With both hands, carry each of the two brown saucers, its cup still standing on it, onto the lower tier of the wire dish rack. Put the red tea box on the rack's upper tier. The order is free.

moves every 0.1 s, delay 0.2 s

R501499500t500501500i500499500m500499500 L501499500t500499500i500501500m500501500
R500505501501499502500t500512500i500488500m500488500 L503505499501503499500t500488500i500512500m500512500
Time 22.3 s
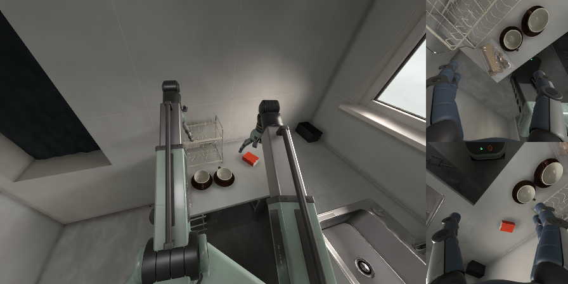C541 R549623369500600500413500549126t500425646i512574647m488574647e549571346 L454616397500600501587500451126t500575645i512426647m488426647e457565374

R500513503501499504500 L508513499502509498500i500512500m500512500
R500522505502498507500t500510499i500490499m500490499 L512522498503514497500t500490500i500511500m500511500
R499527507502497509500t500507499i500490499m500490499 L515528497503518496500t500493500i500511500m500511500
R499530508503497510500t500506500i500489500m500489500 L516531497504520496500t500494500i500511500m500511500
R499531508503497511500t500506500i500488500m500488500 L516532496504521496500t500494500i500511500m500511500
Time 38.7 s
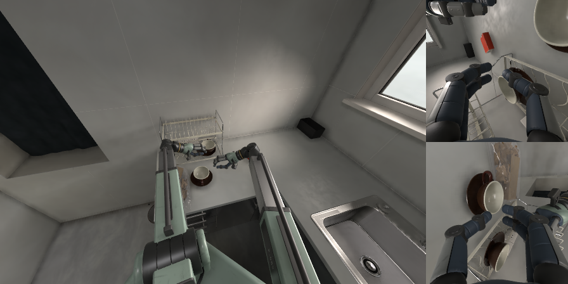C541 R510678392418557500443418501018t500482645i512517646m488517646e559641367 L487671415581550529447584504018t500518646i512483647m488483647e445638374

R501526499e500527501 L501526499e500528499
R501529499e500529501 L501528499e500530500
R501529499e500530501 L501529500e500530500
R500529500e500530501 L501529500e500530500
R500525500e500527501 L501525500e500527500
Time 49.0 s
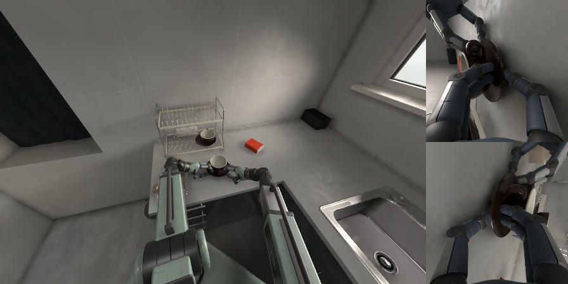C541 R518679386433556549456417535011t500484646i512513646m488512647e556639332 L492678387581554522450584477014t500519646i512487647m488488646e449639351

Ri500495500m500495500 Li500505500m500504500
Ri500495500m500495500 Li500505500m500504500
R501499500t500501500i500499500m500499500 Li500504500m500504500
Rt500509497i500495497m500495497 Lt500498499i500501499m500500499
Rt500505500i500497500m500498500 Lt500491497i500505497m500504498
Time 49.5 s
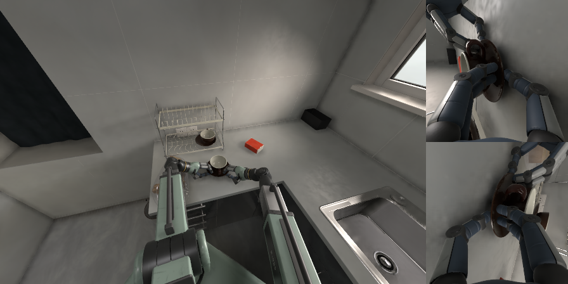C541 R518679386433556548456417535006t500483646i512507647m488506647e556639332 L492678387581554522450584477008t500519646i512494647m488493646e449639351

Rt500504498i500497499m500497499 Lt500482492i500511494m500510495
Rt500513494i500490496m500490496 Lt500480491i500513493m500513494
Rt500523487i500483490m500483490 Lt500481491i500515493m500511495
Rt500525486i500481489m500482490 Lt500479490i500517491m500510495
R501497500501499499500t500525486 L500498500501501501500t500477488i500519490m500512494
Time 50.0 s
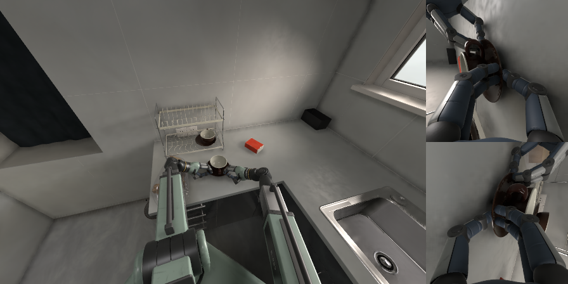C541 R518679386433556548457417535000t500487644i512503645m488502645e557639332 L492679387581554522450584477000t500514644i512495646m488499644e449639351

R501495500503497498500 L500495500504503501500t500476487i500520489m500512493
R500491500505496497500i500481490 L500492500506504502500t500476487i500521489m500514493
R500489499505496497500 L500489499506504502500m500513493
R501486499504497497500 L500488499
R501486499 L500486499503502501500
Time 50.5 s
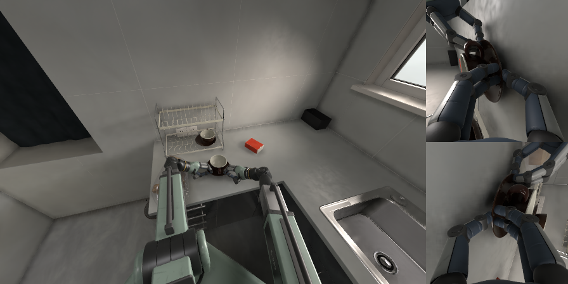C541 R518677386432556548453417530000t500487644i512504645m488501645e557638332 L492677387581555522448584483000t500514644i512495646m488500644e449637351

R501487499 L500488500i500522488
hold
hold
L500498499
hold
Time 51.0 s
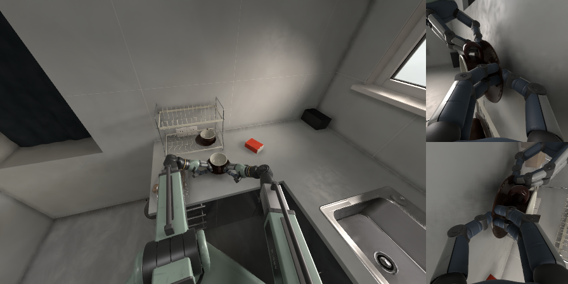C541 R518673385433556548452417528000t500487644i512504646m488501645e556635331 L492673387581555522448584485000t500514644i512495646m488500644e449634351

Ri500480489m500485492
R501497500 L500497500
R498489501 L498489501
R494479503 L494479502501499501500
R487472506500501500500 L486472505501496501500
R479470509 L479470507501493501500
R471473514500502500500i500479488 L471473511500490501500
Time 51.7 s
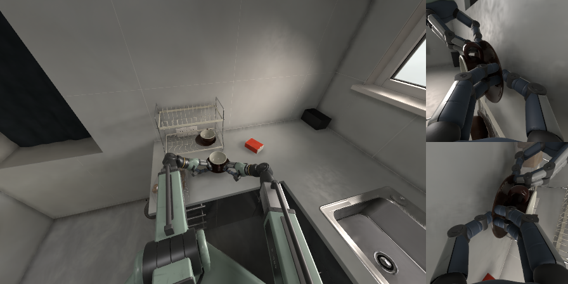C541 R516668386433556548452417528000t500487644i512504646m488501645e555631332 L490669388580555523447584484000t500514644i512495646m488500644e448631350

R465478517500503500500 L465478514500487501500
R461483521500504500500 L461483517500486501500
R459488522 L459488519501486502500
R458492524501503499500 L459492521502486502500
R459495525502503499500 L460495522502486503500
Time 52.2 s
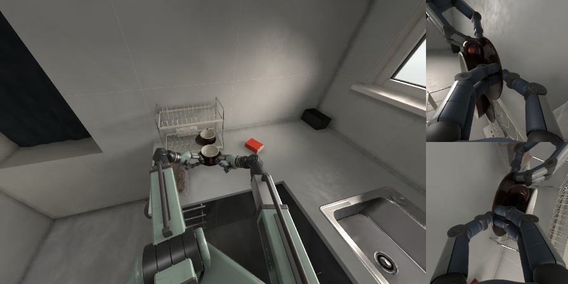C541 R504661393434556550453417531000t500487644i512503645m488501645e546625336 L478661393576556534450583476000t500514644i512496645m488499644e442624349

R459497526503503498500 L460497523503487503500
R460497527503502498500 L461498524504487504500
R461498528504502498500 L462498525504488505500
R462498530504502498500 L463498527504488505500
R463498530504502497500 L465498528504488505500
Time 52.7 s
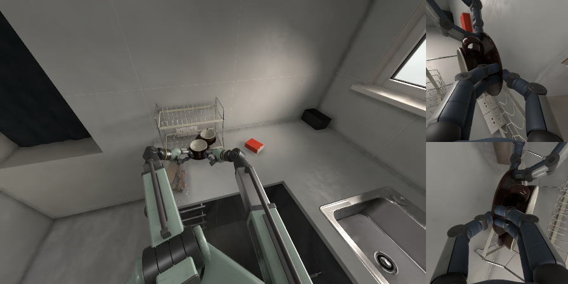C541 R487659404437556554452418530000t500487644i512503645m488501645e530623345 L461660403566557549452582470000t500514644i512497645m488499644e433623351

R464498531504502497500 L466498528503489505500i500519490m500514491
R465498532504502497500 L467498529503489506500
R467498533504503497500 L469498530503489506500
R468498533505503496500 L470499531503489506500
R470500532505502496500i500481490m500484491 L472500531503490506500
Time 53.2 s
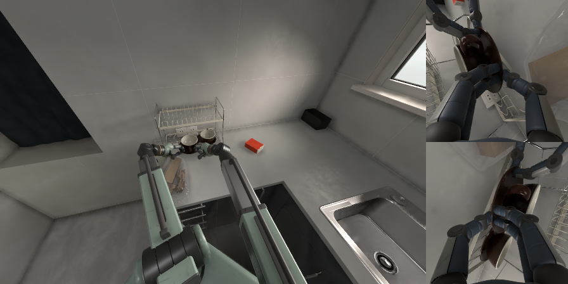C541 R470659419441556558450418527000t500487644i512502644m488501645e512624359 L444660417553559561452580465000t500514645i512497644m488499644e425622357

R474503529505502496500 L476503528503491506500
R479507525 L481507524503493506500
R486511517503501498500 L487511516502495504500
R492513510 L493514510t500475486i500518491
R496513504501501499500 L497514504501498502500
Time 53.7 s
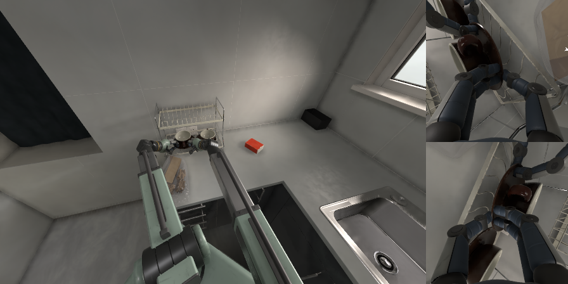C541 R464660428444555562447419525000t500487644i512503644m488501645e507624365 L439661425542560568451578462000t500514645i512497644m488499644e426622361

R499511501 L499512501
R500507500 L500507500
L501503499
hold
R501500499501500499500 L501499499
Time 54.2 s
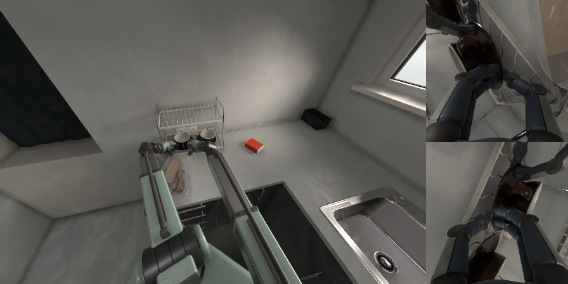C541 R458666432445555563447419524000t500487644i512503644m488501645e500630369 L433667429540560570450578462000t500514645i512497644m488500644e421627365

hold
hold
Li500517492
R501499499499501501500t500513495i500490496m500492496 L501499500499499499500t500486494i500509496m500507496
R501499499498503503500t500499500i500499500m500499500 L501498499498497497500t500501500i500501500m500501500
R501498499496505505500t500498500i500502500m500502500 L500498499497495495500t500502500i500498500m500498500
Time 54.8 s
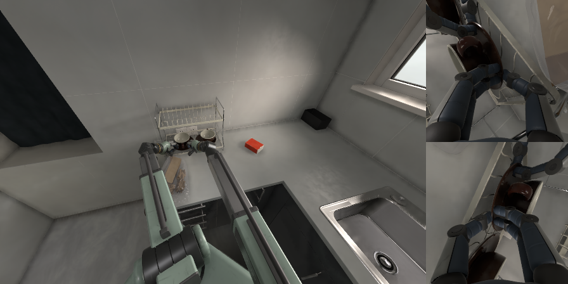C541 R459666432446555563446419524000t500486644i512503645m488501645e500630369 L433667429540560570450578461000t500515645i512497644m488500644e421628365

R501498499496505506500t500496500i500504500m500504500 L500498498497495495500t500504500i500496500m500496500
R501498498495505506500t500494500i500511500m500513500 L500498498496494494500t500504500i500496500m500496500
R502497498495505507500t500492500i500512501m500514500 L500497498496494494500i500497500m500497500
R503497497495505506500t500491501m500511501 L499497497496494494500t500504500
R505498496496505505500t500492501i500505501m500505501 L499497495496495496500
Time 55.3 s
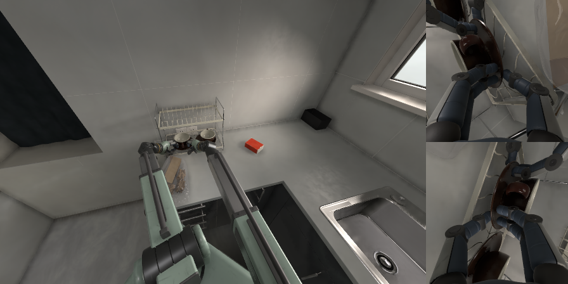C541 R459666432446555563454418533013t500482645i512512645m488512646e500629369 L433666429539560569459579454007t500518645i512492645m488495644e421627365

R507498493497504504500t500493501 L497496491494496498500t500503500
R510497489498502502500t500493501 L495495487492498501500
R515496485498501501500 L492490482490499504500t500512500i500483501m500482501
R520494484499501499500 L490485478488499506500t500523500i500470501m500475502
R530494484498504500500 L489478473485498506500t500533500i500461501m500466503
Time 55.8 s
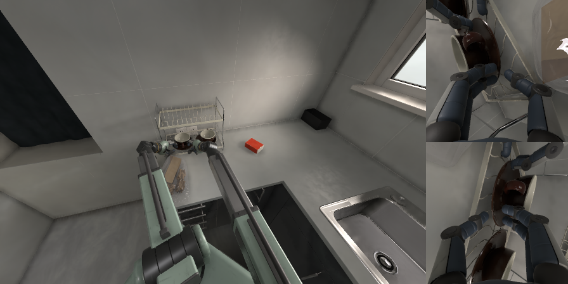C541 R461665428446556563459417539023t500476645i512517646m488517647e502628366 L431665426537566565463575445017t500524645i512488645m488491645e421623364

R542495486496508501500 L490470469483497503500t500537500i500459501m500456501
R550496487494512504500t500499501 L493466466481496500500t500539499i500464501m500459501
R552498487492513506500t500506500 L497463466480493497500t500529497
R550501486490513508500t500509500 L503463469480491495500t500510499i500486499m500484499
R546503484489513510500 L509465472480489494500t500501500m500492498
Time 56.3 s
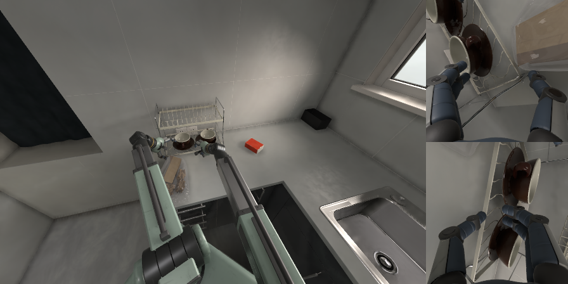C541 R477663423451558565466419548026t500474646i512517646m488517647e513626359 L427654413532580550464559428125t500575645i512432648m488434648e420607361

R541504482489512512500t500505500 L516468477481488494500i500497499m500496499
R537505481489511513500 L522470482481487494500
R534505480489510514500 L527473487482486494500
R531504480489509515500 L532476492483485493500
R529503479490508515500 L536480496484484493500t500499500
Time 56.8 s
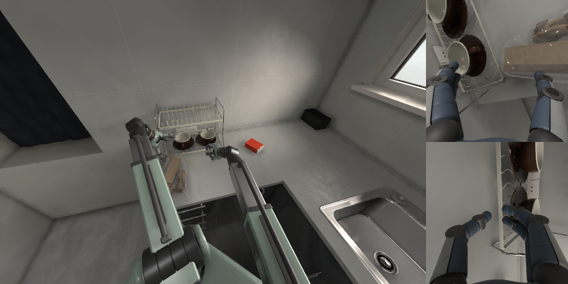C541 R493665416453560564487423562018t500482646i512517646m488517647e524626353 L432643404532588534480541411126t500576645i512427647m488426647e423595361

R529501479491507514500 L541482499484484493500
R529500479492507513500 L545485503485483493500
R529499480494506511500 L548487506486483494500
R531498481496505509500 L552490509486484494500
R532497481498504506500 L556493511487484494500
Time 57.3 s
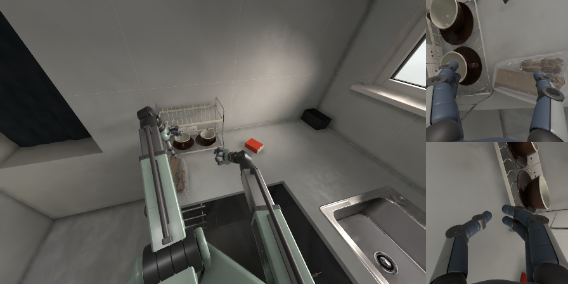C541 R506666407447558562511432573017t500482646i512517646m488517647e539628344 L450635403535592520508519402126t500575645i512426647m488426647e437586368

R535495482500503503500 L559495513487484494500
R537494483502503500500 L562497514488484495500
R541493483504503497500 L564500515489485495500
R547493482505503492500 L566502516490485495500
R548493482506502489500 L568505517491486495500
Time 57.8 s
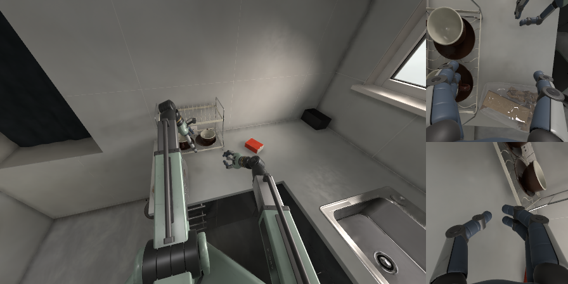C541 R518665400448556564517433573017t500482646i512517646m488517647e548628337 L471633407538592512528501404126t500575645i512426647m488426647e450584376

R545494484507501487500 L569507517491486496500
R540494487507501486500 L569509517492487497500
R537494488507501486500 L569510517493487497500
R534494489506501485500 L569512517494488497500
R532494490505501486500 L568514516495489498500
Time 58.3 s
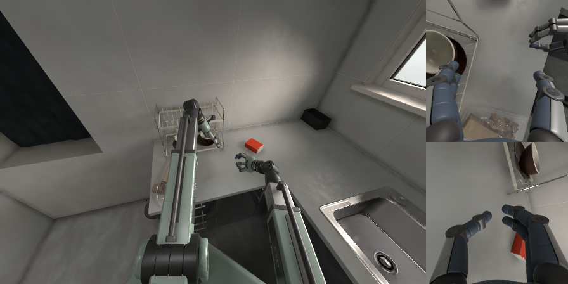C541 R536662394458558570507425566017t500482646i512517646m488517647e558625327 L499636414541591508546487412126t500575645i512426647m488426647e471586385

R527495491504501488500 L568516516497490498500
R523496493504501490500 L567517517498490499500
R517497495503500493500 L566520518499491499500
R509498497501500496500 L566521519501491500500
L564523520503492500500
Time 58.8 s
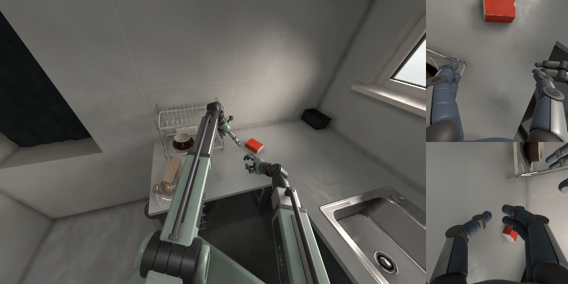C541 R549661390470559575494420560017t500482646i512517646m488517647e563623320 L529643422542591509560480422126t500575645i512426647m488426647e499593393

L563523522505493501500
L560524525507495501500
L557525527509496502500
L550524528510497503500
L542521527511499504500
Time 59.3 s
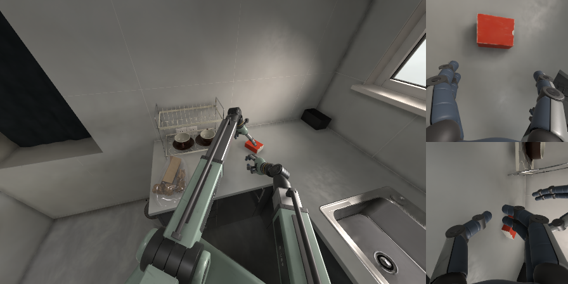C541 R550660390471559575493420560017t500482646i512517646m488517647e563622320 L555654432539590518567486427126t500575645i512426646m488426647e522601398

L532516524510500504500
L523512519509501503500
L515507513
L507504508
L503501503
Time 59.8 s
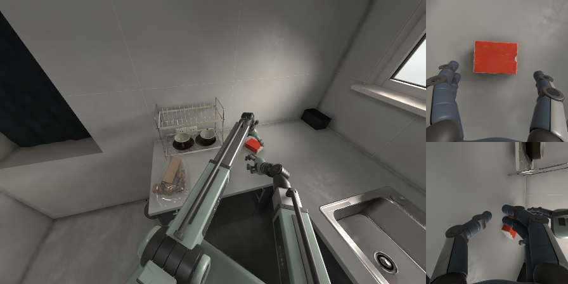C541 R550660390471559575493420560017t500482646i512517646m488517647e563622320 L568661442534589530568499426126t500575645i512426647m488426647e536608401

L501500501501500500500
hold
L500499499
L500500499
L502507501
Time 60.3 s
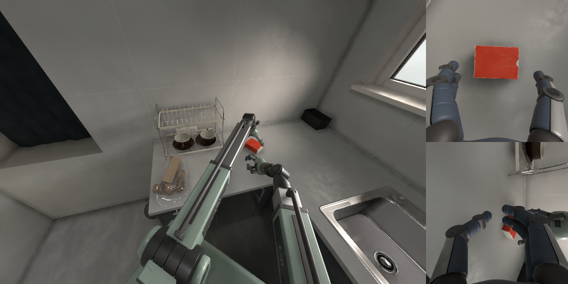C541 R550660390471559575493420560017t500482646i512517646m488517647e563622320 L569661443534589531568500426126t500575645i512426647m488426647e536608402

L503515502500499500500
L505522504
L505525504
L505526504
L505525503
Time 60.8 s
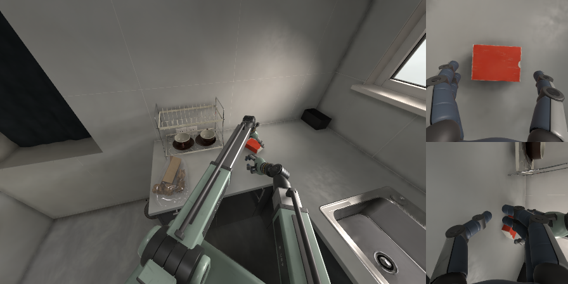C541 R550660390471559575493420560017t500482646i512517646m488517647e563622320 L570667444534589531568500427126t500575645i512426646m488426647e538614402

L504522503
L504519503
L502511502
hold
L500501500
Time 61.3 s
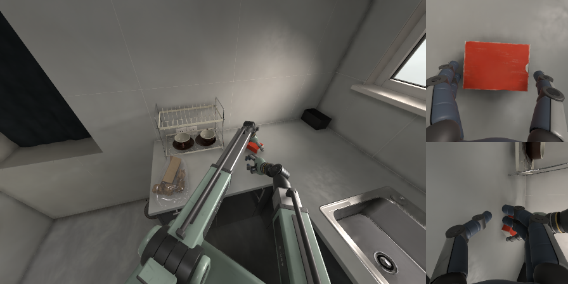C541 R550660390471559575493420560017t500482646i512517646m488517647e563622320 L572676445534589531568500427126t500575645i512426646m488426647e539621404

Lt500495501i500506500m500506500
Lt500487500i500512500m500512500
Lt500488500i500512500m500511500
Lt500490500i500511500m500510500
Lt500493500i500510500m500511500
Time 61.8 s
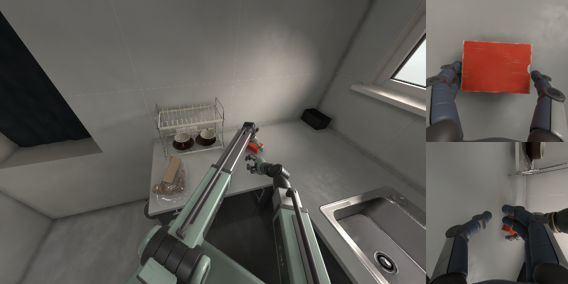C541 R550660390471559575493420560017t500482646i512517646m488517647e563622320 L572677445534589531568500427110t500564646i512437647m488437647e539622404

Lt500503501i500501500m500499500
Lt500498502i500501501m500500501
Lt500492503i500503501m500502501
Lt500492502m500505501
L500495500t500491501i500508501m500508501
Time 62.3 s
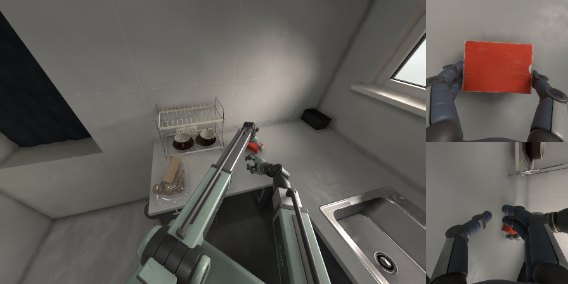C541 R550660390471559575493420560017t500482646i512517646m488517647e563622320 L572677445534589531568500427108t500565646i512439647m488439647e539622404

L500491500
L500482500
L500476499i500508501
L500470499
L500468499
L500476500
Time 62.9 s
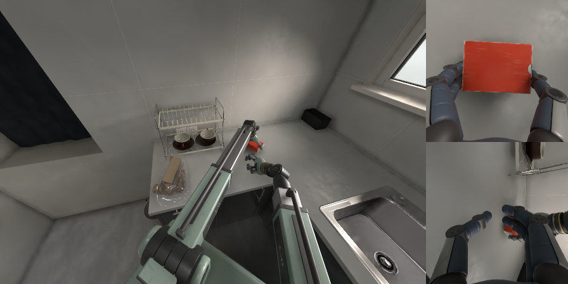C541 R550660390471559575493420560017t500482646i512517646m488517647e563622320 L571673445534589531568500427106t500563646i512440647m488440647e539618404

hold
hold
hold
hold
L502490496500501501500
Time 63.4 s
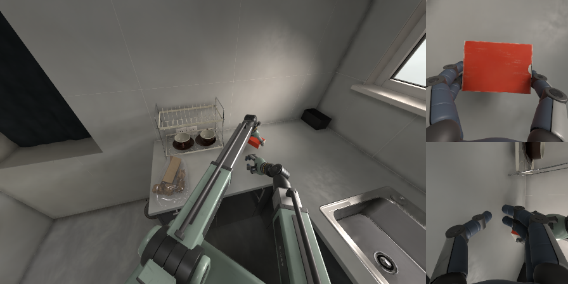C541 R550660390471559575493420560017t500482646i512517646m488517647e563622320 L571664445534589531568500427106t500563646i512440647m488440647e539611404

L503479493500502502500
L503465489501503503500
L502454487502504504500
L499445486502504504500
L496438486502503504500
L490435488503502504500
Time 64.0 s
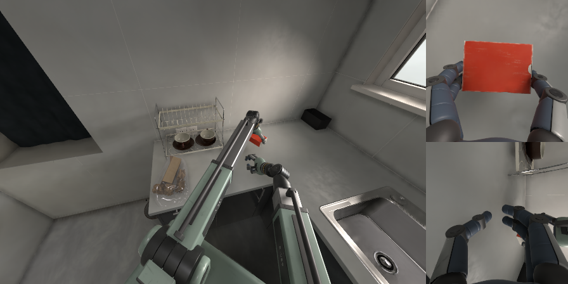C541 R550660390471559575493420560017t500482646i512517646m488517647e563622320 L572653442532589531566503425106t500563646i512440647m488440647e541599400

L485434491503500503500
L479435494504498502500
L474436498504496501500
L468439501504494500500
L464441504504492499500
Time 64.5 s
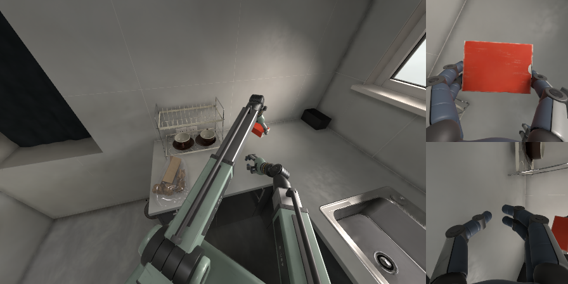C541 R550660390471559575493420560017t500482646i512517646m488517647e563622320 L567627438529589535565509424106t500563646i512440647m488440647e537577395

L459445507504491498500
L456448509505490497500
L452453511504488497500
L449457513504487496500
L445461514504486496500
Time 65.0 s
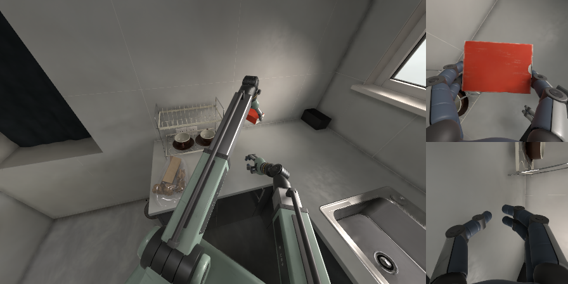C541 R550660390471559575493420560017t500482646i512517646m488517647e563622320 L551604441526586544573512433106t500563646i512440647m488440647e524560393

L443464515504486496500
L441468515504485496500
L440472515503484496500
L438477515502483496500
L436481515502483496500
